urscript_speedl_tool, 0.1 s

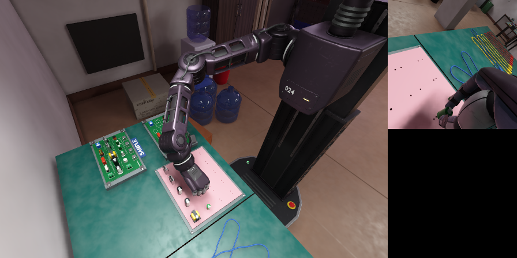R 24 594 289, 0 100 0, 74 0 -67, 1, tips 13 29 104, 14 50 105, 6 36 58, -8 34 52, -18 33 47. Base. Camera 640, 1 73 69, 100 -1 0

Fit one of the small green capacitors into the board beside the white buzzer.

speedl(in_tool([0.094, -0.173, -0.037, 0.00, 0.00, 0.00]), a=5)
rq_move(255)
set_thumb([0.000, 0.000, 0.000])
set_index([0.000, 0.000, 0.000])
set_middle([0.000, 0.000, 0.000])
set_ring([0.000, 0.000, 0.000])
set_little([0.000, 0.000, 0.000])
set_base([0.000, 0.000, 0.00])
